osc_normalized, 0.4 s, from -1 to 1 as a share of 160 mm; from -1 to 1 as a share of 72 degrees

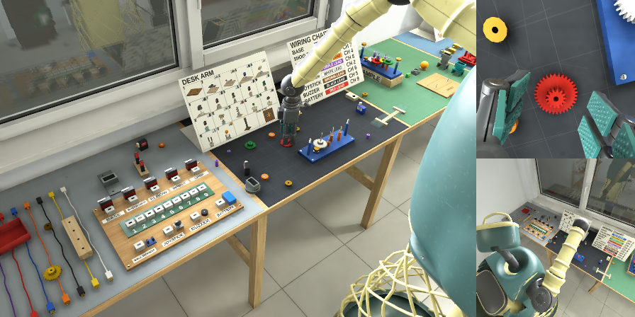R 749 111 43, 0 0 -100, -92 38 0, 66. Base. Camera -286 824 1017, 68 -32 -66, -43 -90 0

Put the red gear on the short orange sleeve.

[-0.001, 0.001, -0.149, 0.000, 0.000, 0.000, -0.19, 0.000, 0.000, 0.000]
